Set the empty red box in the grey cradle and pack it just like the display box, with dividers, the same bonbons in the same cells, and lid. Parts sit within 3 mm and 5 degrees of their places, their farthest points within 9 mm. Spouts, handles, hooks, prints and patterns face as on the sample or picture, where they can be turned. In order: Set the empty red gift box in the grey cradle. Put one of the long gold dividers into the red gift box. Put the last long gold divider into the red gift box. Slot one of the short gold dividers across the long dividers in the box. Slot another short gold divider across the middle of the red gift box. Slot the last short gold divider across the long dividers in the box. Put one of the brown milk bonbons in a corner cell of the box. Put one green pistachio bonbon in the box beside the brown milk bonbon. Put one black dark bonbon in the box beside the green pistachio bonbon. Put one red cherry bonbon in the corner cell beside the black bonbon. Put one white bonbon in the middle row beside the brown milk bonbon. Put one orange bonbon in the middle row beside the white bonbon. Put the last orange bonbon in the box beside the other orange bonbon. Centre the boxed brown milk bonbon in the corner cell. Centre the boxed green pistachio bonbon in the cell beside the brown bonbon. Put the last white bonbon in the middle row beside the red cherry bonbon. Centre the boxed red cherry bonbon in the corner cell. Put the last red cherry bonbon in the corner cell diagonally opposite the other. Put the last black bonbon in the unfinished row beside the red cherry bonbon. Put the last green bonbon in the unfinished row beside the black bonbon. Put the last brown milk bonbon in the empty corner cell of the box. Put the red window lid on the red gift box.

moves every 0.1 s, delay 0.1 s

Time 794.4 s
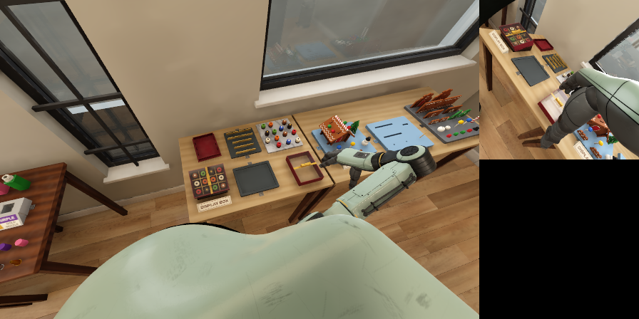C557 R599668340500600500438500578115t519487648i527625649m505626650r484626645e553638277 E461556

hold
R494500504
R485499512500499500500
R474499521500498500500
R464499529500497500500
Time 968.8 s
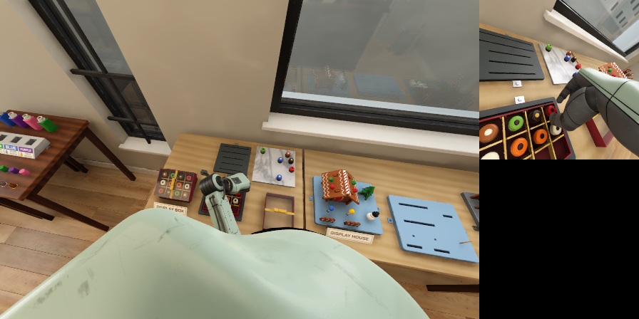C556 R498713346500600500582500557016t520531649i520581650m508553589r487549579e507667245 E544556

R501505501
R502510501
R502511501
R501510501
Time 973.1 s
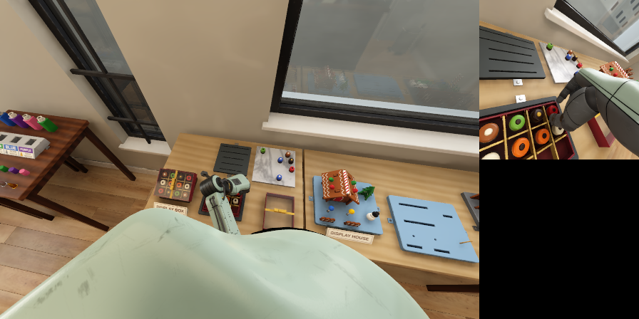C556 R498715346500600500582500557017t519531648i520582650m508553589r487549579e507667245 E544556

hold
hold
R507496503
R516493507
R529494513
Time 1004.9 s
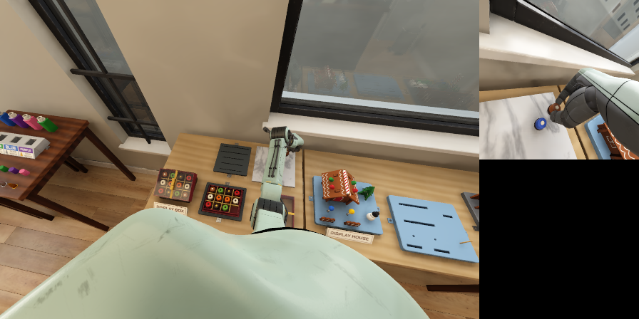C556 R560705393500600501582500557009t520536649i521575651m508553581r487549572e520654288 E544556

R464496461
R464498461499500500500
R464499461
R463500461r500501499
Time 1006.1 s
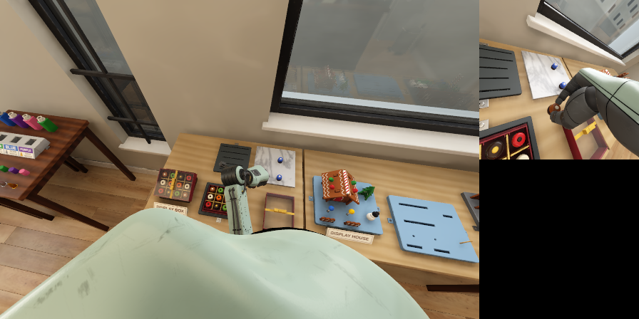C556 R514704345501600501582499557009t520536649i521575650m508553580r487550571e509667240 E544556

R464505462
R465509463
R467514465
R478519476
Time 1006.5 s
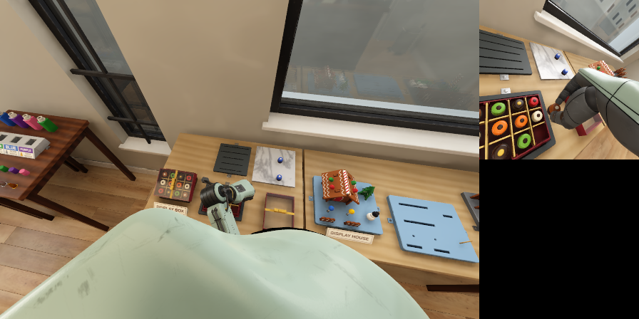C556 R497707327501600501582499557009t520536649i521575650m508553580r487550571e513667231 E544556

R491521490
R498515498
R499506500
hold
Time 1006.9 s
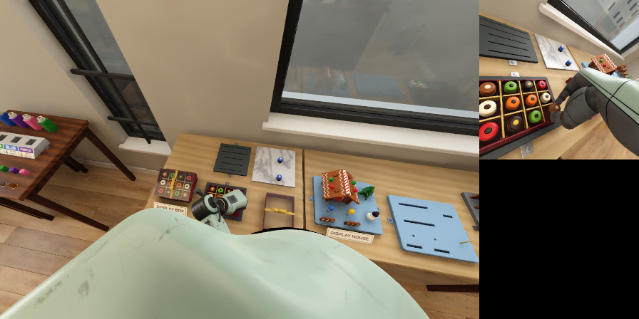C556 R495713325501600500582499557009t520536649i521574650m508553580r487550571e515666230 E544556

hold
R500505500
R500510500500500501500
R500511500
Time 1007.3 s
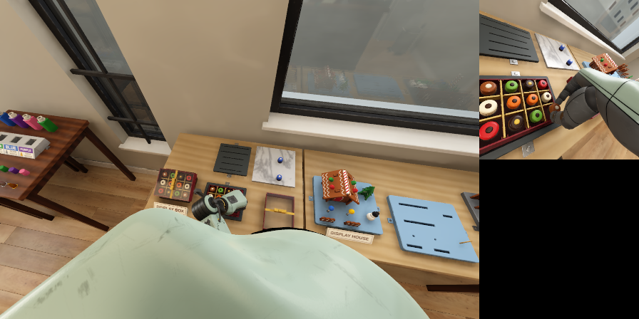C556 R494716325500600500582500557009t520536649i521575650m508553580r487550571e515666230 E544556

R500510500
hold
hold
R500500500
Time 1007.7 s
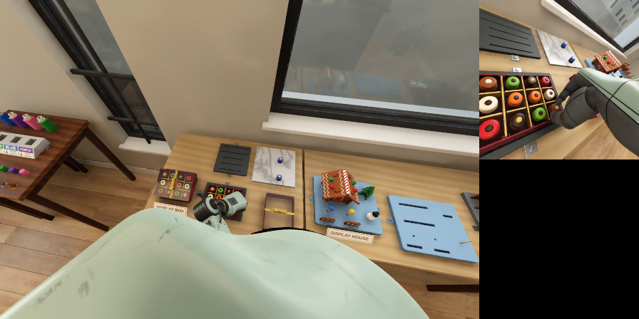C556 R494718325499600500582500557009t520536649i521575650m508553580r487550571e515666229 E544556

hold
Rt500505499i500495499
Rt500502500i500498500
Rt500499500i500501500
hold
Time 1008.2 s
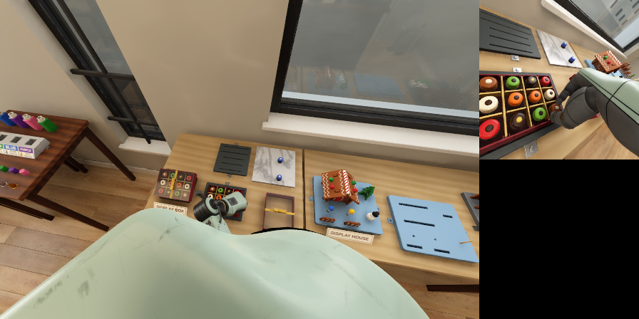C556 R494718325499600500582500557010t520535649i521575651m508553580r487550571e515666229 E544556

Rt500499500
Rt500499500i500501500
Rt500497500i499503500
Rt500495499i499506499m500500502r500499502
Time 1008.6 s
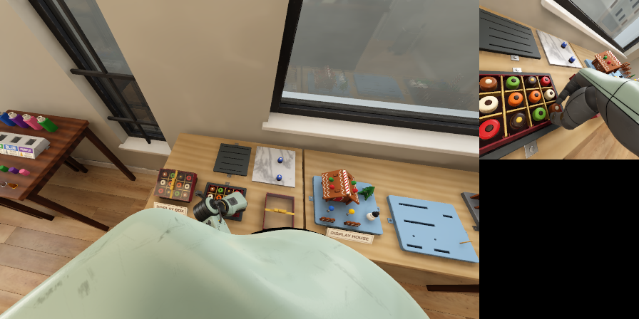C556 R494718325499600500582500557013t519533649i521577651m508553580r487550571e515666229 E544556

Rt500497500m500498504r500498505
Rt500499500i500503500m500498505r500499506
R500499500t500501500m500498505r500499505
R500493500i500499500m500500503r500500503
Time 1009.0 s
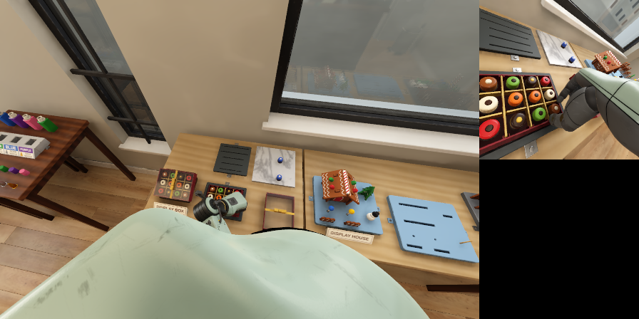C556 R494718325499600500582500557017t519530649i520582650m508551586r487549577e515666229 E544556

R500488500m500500503r500500502
R500491500m500501502
Rm500501502r500500501
hold
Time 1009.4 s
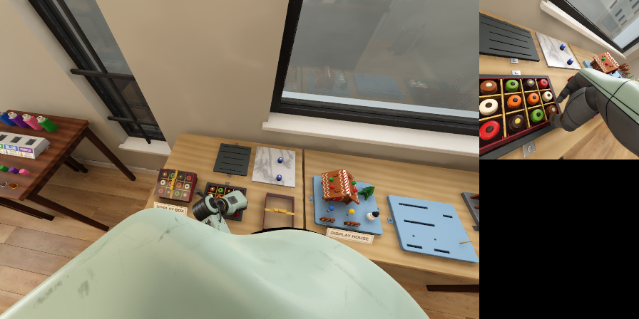C556 R494715325499600500582500557017t519531648i520581650m508552589r487549579e515666230 E544556

hold
R502490500
R507481499500503500500
R522482499500509500500
R537489498500515500500
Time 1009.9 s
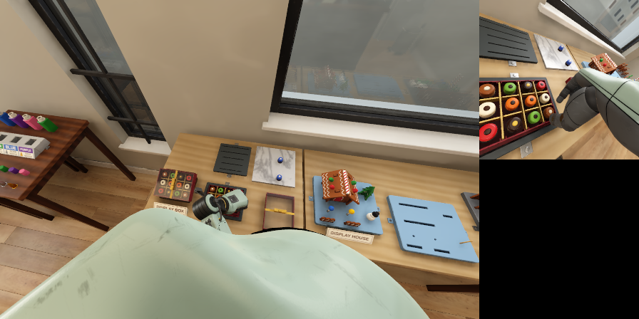C556 R497710324499600500584500554017t519531648i520581650m508552589r487549580e514666229 E544556

R545495497500518500500
R546498498500519499500
R545499498500519499500
R545499498500519499500
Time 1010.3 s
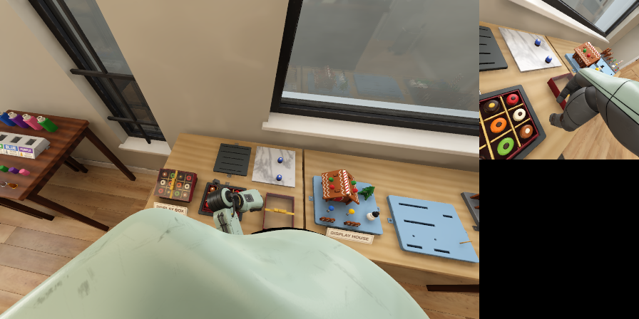C556 R516707323499600500595501530017t519531648i520581650m508552589r487549580e512666229 E544556

R545500497500519499500
R545501497499519499500
R545501498499518498500
R543501498500518498500
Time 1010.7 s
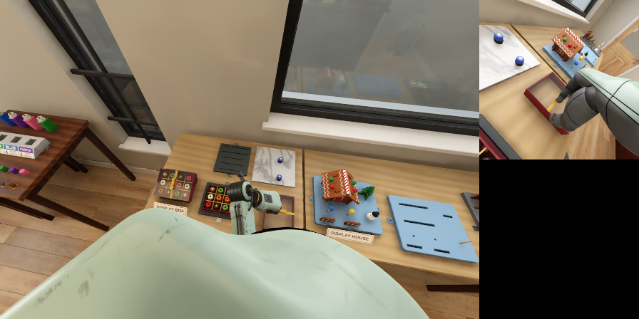C556 R538707322499600500600501499017t519531648i520581650m508552589r487549580e509667234 E544556

R534503498500514499500
R523504499500510499500
R512503499
hold
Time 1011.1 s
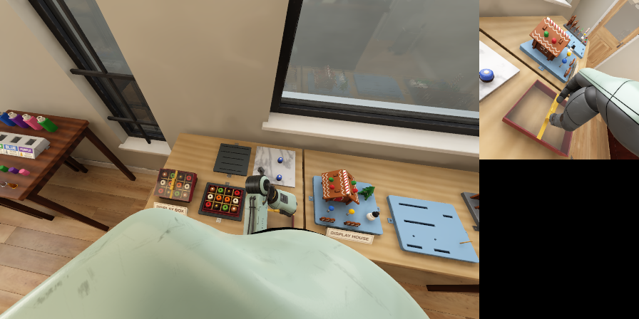C556 R549708321499600500599501483017t519531648i520581650m508552589r487549580e509667238 E544556

hold
hold
Rt500498501i499504501m500501502
Rt500481502i499523499m499506514r500500507
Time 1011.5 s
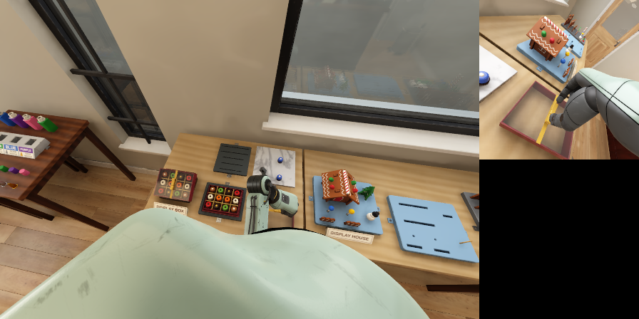C556 R549708321500600500599500483017t519531648i520581650m508552589r487549580e509667238 E544556

Rt500454497i500544493m497532539r498511531
Rt500437483i502559481m494577542r496554553
Rt499447477i506549478m496593520r496598536
Rt498470480i507528483m500568497r500586512
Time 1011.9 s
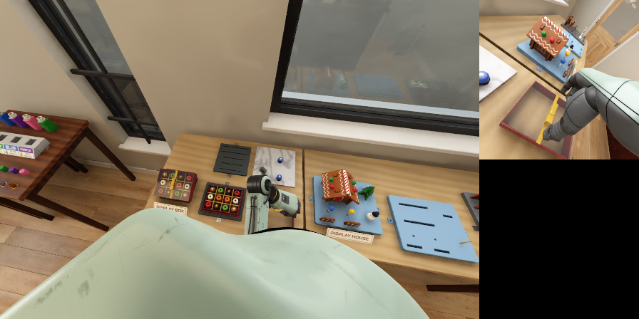C556 R549709321500600500599500483115t520475642i521636639m504605637r484579628e509667238 E544556

Rt500489489i505512491r501553488
Rm502510495r501520490
Rm501504498
R500504500t501504502i500497503m501498503r500497504
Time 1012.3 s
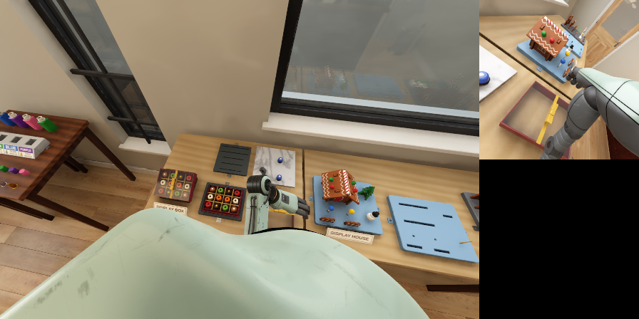C556 R549708321500600500599500483115t519457626i527655626m505655627r484655623e509667238 E544556

R499512499500501500500t500507506i500493507m500493507r500491509
R499519499t500510510i500490510m500490510r500489510
R499523499i500499501m499500500r500497503
R499523499t500503502i500498501m500499500r500497502
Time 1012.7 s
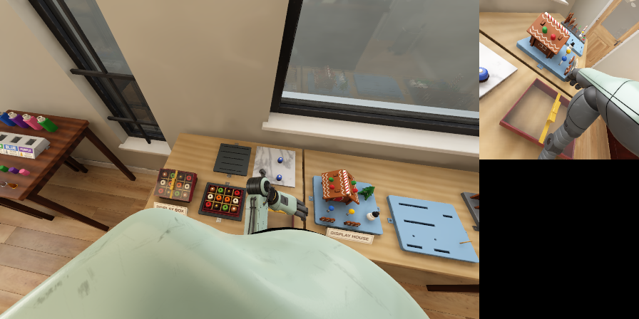C556 R549716321500600500598500482115t519466635i527648634m505648635r484645633e509667237 E544556

R500520500t500499500i501496503m500497503
R500514500t500501501m500495504r500498502
Rt500502502i500496504m500495504
Rt500500499i500499500m500499500
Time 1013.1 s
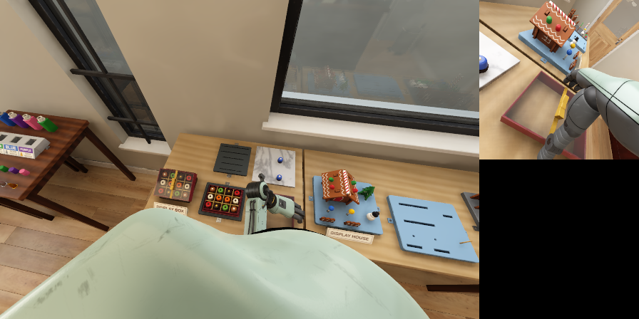C556 R549722321500600500598500482115t519467636i528644636m505645637r484644634e509667236 E544556

Rt500502500i500498500m500499500
R500500500t500501500i500499501m500499501
Rt500502502i500497503m500496504r500496503
Rt500501501r500494504
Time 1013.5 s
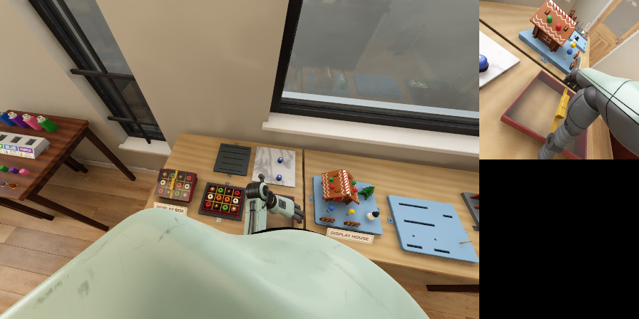C556 R549722321500600500598500482115t519469637i527642638m505643639r484643635e509667236 E544556

Ri500495504m500495504r500494504
Rt500502500i500495503m500495503r500495504
Rt500504502i500495504m500495504r500495503
Rt500505503i500495503m500495503r500495503
